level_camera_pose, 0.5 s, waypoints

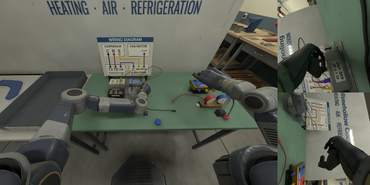R 330 323 380, 27 61 75, -79 -31 54, 15, tips 17 26 106, 17 68 108, 7 44 74, -10 40 66, -22 39 59. L 16 504 496, -44 42 79, -84 11 -53, 0, tips 14 -37 106, 19 -56 109, 6 -45 62, -10 -43 56, -22 -42 51. Base. Camera 570, 0 74 67, 100 0 0
R583581345527561575421469554015t500500500i500500500m500500500r500500500l500500500 L504626374456542579416511447000t500500500i500500500m500500500r500500500l500500500 B500500500

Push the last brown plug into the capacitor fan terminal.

Rm500500499 L504625374t503498499i501507497m500500498r500499499l501499499
